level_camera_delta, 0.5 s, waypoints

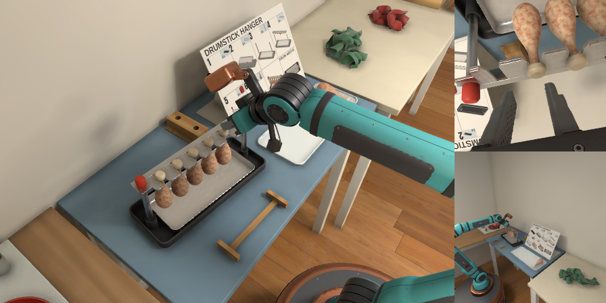R 10 610 678, -50 71 50, -71 0 -71, 35. Camera 838, 0 73 69, 100 0 0

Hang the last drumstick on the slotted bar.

R669515600499495500500
